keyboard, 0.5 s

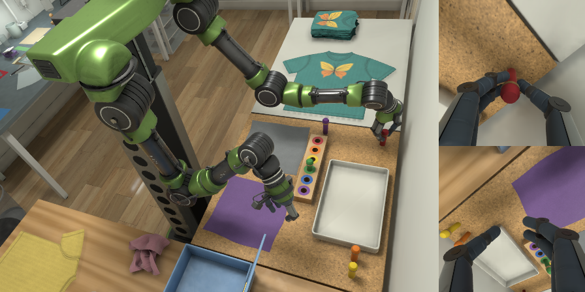R -4 913 536, 0 100 1, -62 -1 79, 34, tips 0 -26 145, 12 25 147, -12 25 147. L 402 1040 885, 0 100 0, 95 0 31, 11, tips 0 15 145, 12 -12 147, -12 -14 147. Camera 1096, -15 73 66, 98 20 0

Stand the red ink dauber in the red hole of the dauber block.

L> a7 r47 w1 x11 thumb 0 -3 -1 index 0 2 0 middle 0 3 -1
